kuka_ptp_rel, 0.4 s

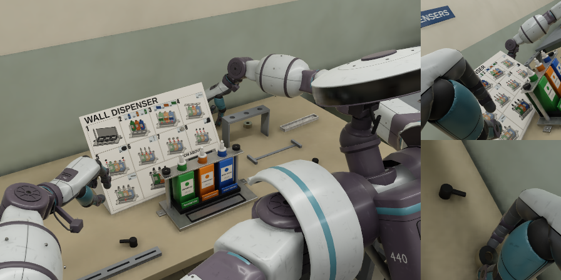R joints 118 22 -87 49 101 -54 -26, 1011 -80 822, -2 0 -100, 66 75 -1, 15, tips 21 32 154, 23 81 155, 8 54 92. L joints 120 116 -87 125 154 -38 -69, 504 451 1014, 42 -41 -81, -58 57 -58, 4, tips 21 -41 153, 24 -76 155, 8 -54 93. Torso joints 316. Base. Camera -383 575 1671, 77 -36 -52, -43 -90 -2

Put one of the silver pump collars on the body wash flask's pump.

R: PTP_REL {A1 0.18, A2 0.06, A3 0.08, A4 0.14, A5 -0.06, A6 -0.20, A7 0.15}
R: GRIP(0.4)
R: SET_thumb({thumb_x 0.2, thumb_y 5.2, thumb_z -1.4})
R: SET_index({index_x 1.0, index_y -4.5, index_z -1.0})
R: SET_middle({middle_x 0.1, middle_y -0.7, middle_z -4.4})
L: GRIP(4.4)
